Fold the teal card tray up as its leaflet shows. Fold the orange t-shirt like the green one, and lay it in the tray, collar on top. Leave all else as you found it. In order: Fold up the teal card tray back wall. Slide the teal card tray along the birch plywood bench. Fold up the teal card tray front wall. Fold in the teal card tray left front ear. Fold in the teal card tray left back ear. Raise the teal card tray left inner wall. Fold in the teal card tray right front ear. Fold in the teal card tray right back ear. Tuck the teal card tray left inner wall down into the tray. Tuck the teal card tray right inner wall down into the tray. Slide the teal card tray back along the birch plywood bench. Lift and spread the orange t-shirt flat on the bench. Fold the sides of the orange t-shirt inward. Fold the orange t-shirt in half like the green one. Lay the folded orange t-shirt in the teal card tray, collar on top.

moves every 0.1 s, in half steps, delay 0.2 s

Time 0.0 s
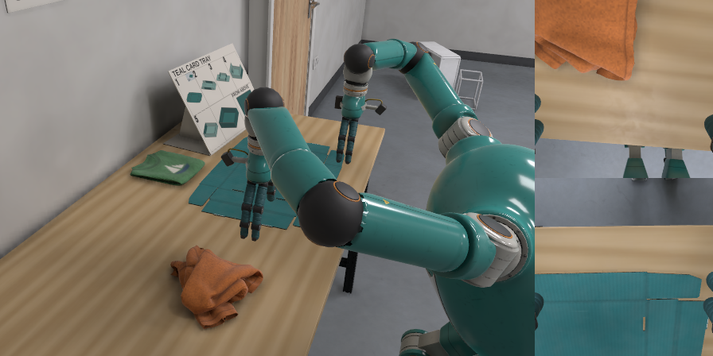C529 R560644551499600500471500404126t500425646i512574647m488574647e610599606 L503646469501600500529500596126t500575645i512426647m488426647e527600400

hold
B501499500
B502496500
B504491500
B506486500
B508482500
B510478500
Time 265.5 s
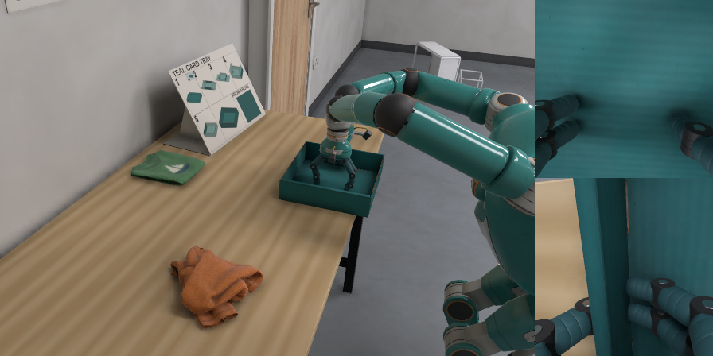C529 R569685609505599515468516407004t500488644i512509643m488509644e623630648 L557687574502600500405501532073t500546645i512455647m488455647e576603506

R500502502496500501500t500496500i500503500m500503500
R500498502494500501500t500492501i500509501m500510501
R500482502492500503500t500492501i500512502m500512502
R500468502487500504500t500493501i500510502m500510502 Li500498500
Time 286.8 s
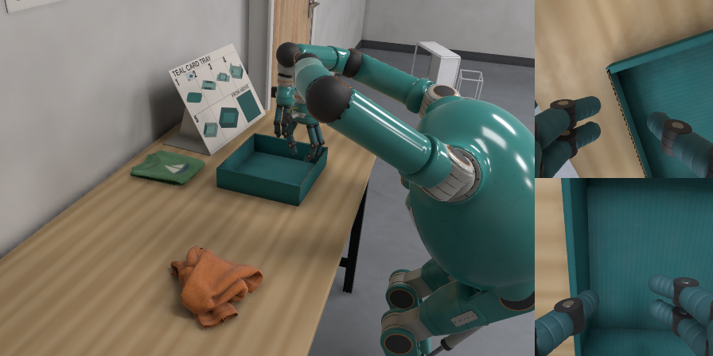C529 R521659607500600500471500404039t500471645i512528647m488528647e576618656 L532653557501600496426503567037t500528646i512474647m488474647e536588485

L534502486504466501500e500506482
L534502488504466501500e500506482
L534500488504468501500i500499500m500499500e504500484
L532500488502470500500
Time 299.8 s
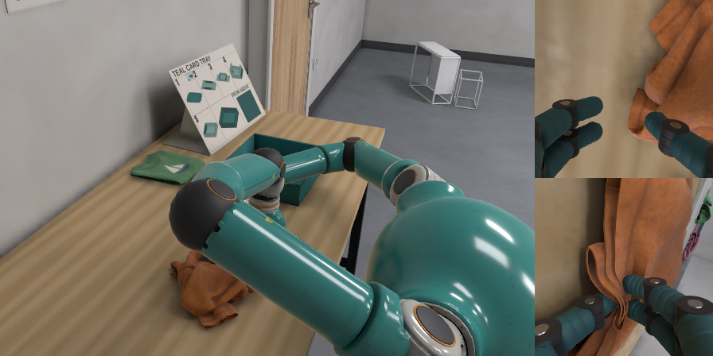C529 R476682476460545420512416447003t500486647i512507649m488507648e567653556 L504671458500600500404500529033t500526646i512475647m488475646e484594388

Rt500537477i500471483m500473484
hold
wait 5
R501484504501510490500 L504484484
R503468508503520480500 L508470467
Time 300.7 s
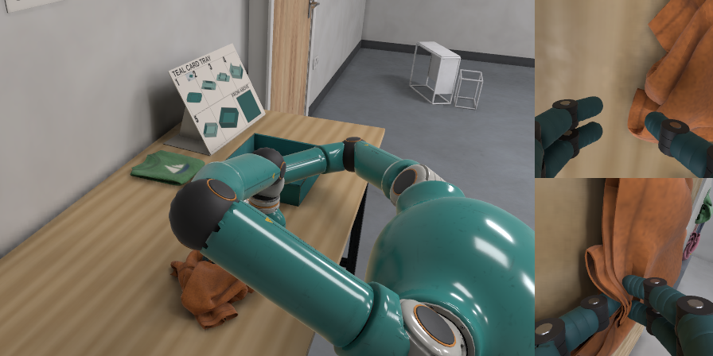C529 R476682476460545420512416447000t500490647i512506648m488508648e567653556 L504671458500600500404500529033t500526646i512475647m488475646e484594388

R503460510505522478500 L511464459
R505462511505522478500 L511464461
R504464513505522476500 L511464463
R504464513503522476500 L507466461
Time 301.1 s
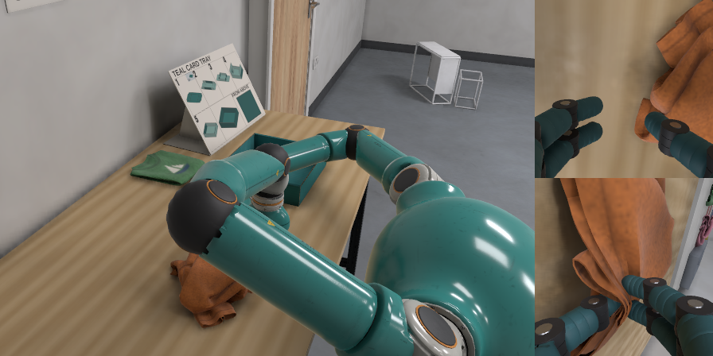C529 R476676478457552426494417445000t500490647i512506648m488508648e567644558 L506665451500600501404499529033t500526646i512475647m488475646e485591382

R502462512503524476500 L498472455
R502462512505524476500 L488480452
R502462512505522478500 L485484450
R504464513503522476500 L485484450e493516447
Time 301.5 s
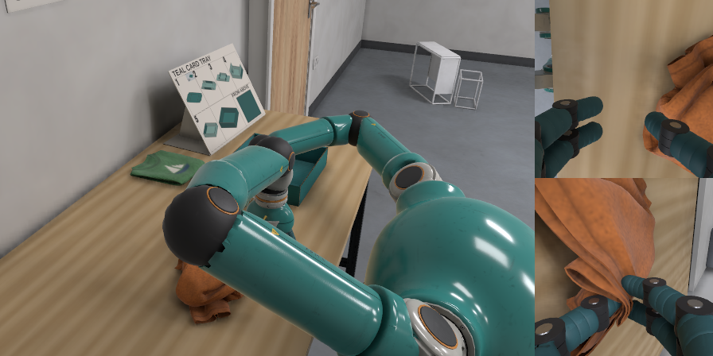C529 R477668481455562436470421446000t500490647i512506648m488507648e568634558 L506658442500600501404499529033t500526646i512475647m488475646e485587372

R504464515503522476500e491468493 L485482450
R502462514503522478500e493470495 L483484449
R502462514505522478500e485474492 L483484449
R502464514505522476500e483476492 L483484449
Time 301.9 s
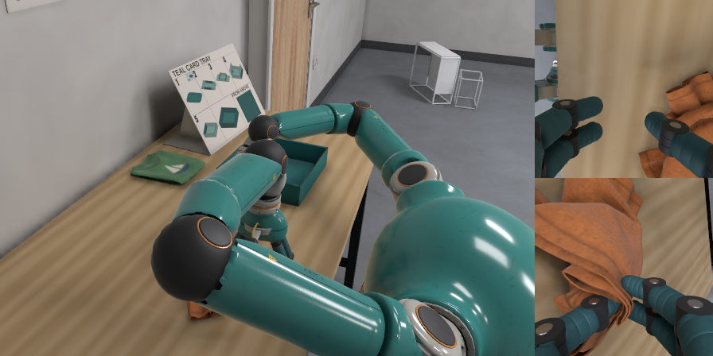C529 R478660484456571445449430450000t500490647i512506648m488507647e567627557 L503655431500600501404500529033t500526646i512475647m488475646e484589360

R502464514503522476500 L482482451498500500500
R502462512503522476500 L485482450
R502462512505522476500 L485482450
R504464513505522478500 L484486453
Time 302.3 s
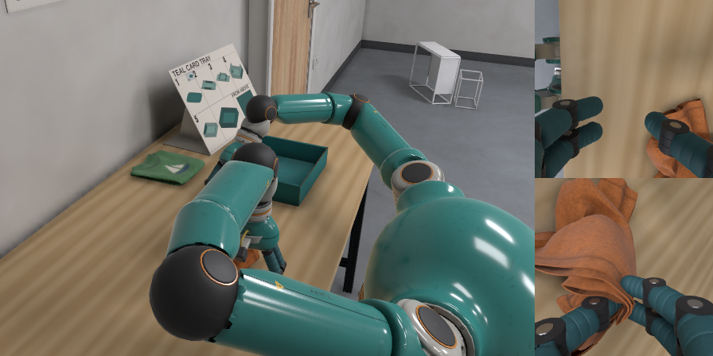C529 R479652487461580454430442459000t500491646i512505648m488507647e564622556 L499651420500600500404500529033t500526646i512475647m488475646e486590347

R504464513505522478500 L490492470
R504464513503522476500
R506464513503522476500t500533478
R508464513505522478500
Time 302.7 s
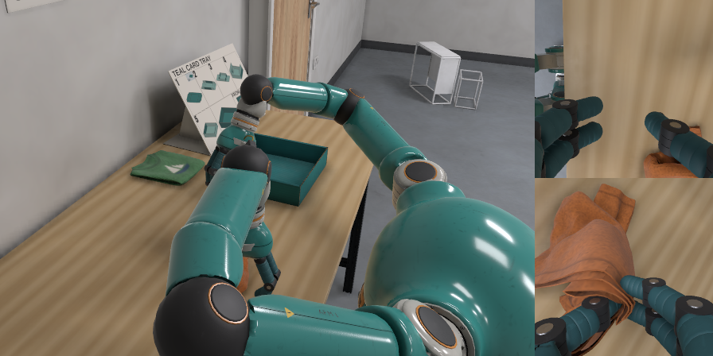C529 R480644490468587462415456471000t500491646i512505648m488507647e558618553 L496648412500600500404500529033t500526646i512475647m488475646e489592337

R509464511505522478500
R509464511505522476500
R511464511503522476500
R511464511503522478500
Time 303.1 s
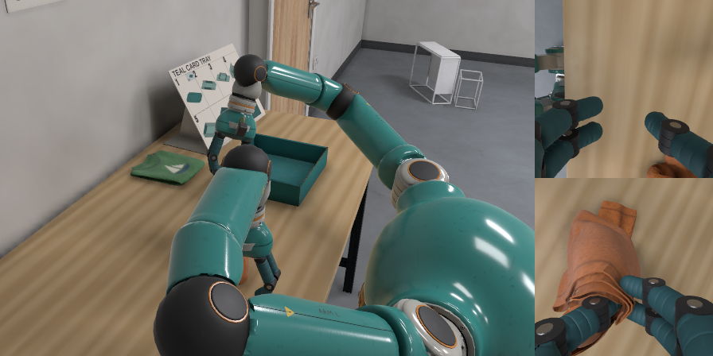C529 R482637493478593469405472485000t500491646i512505647m488506647e553613550 L496648412500600500404500529033t500526646i512475647m488475646e489592338

R511464511505522478500
R511466510505520478500
R507480505502512486500
hold
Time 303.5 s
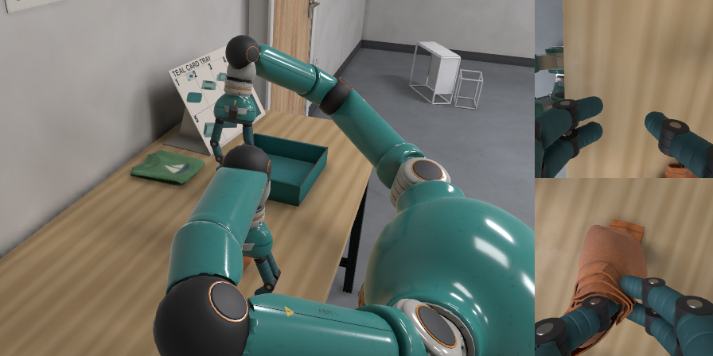C529 R485629496489596474401489501000t500492646i512505647m488506647e549608546 L496648412500600500404500529033t500526646i512475647m488475646e489592338

hold
hold
hold
hold
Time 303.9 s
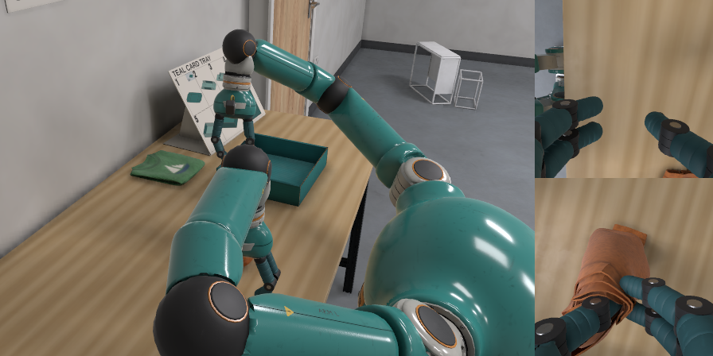C529 R485627496493597475400493504000t500492646i512505647m488506647e547607544 L496648412500600500404500529033t500526646i512475647m488475646e489592338

hold
hold
hold
hold
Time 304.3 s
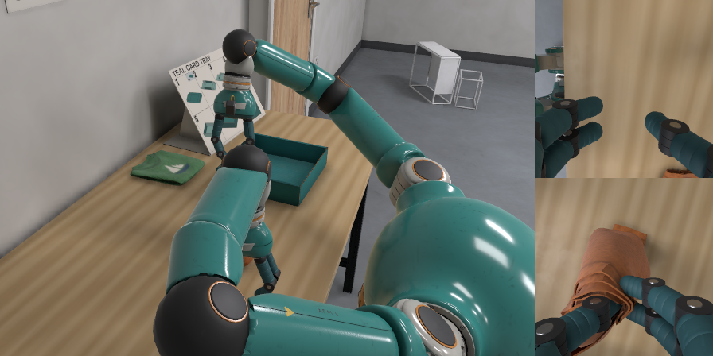C529 R485627496493597475400493504000t500492646i512505647m488506647e547607544 L496648412500600500404500529033t500526646i512475647m488475646e489592338

hold
hold
hold
R500492500 L500492500
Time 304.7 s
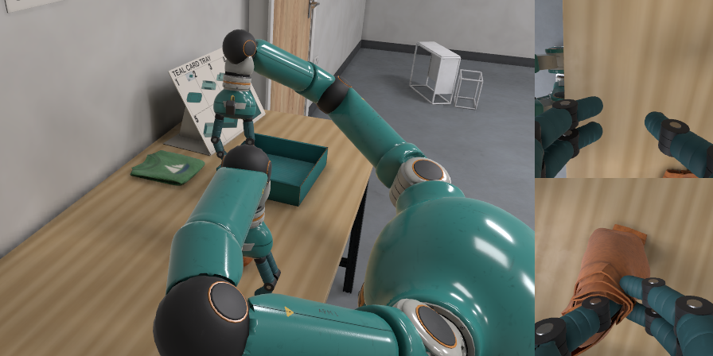C529 R485627496493597475400493504000t500492646i512505647m488506647e547607544 L496648412500600500404500529033t500526646i512475647m488475646e489592338

R500480500e494494497 L500480500e490504501
R502466500502500502500e488488496 L500468500e483500504
R500454500e489478494 L500458500e487488504
R502446500e487470490 L502446500502500502500e493480505
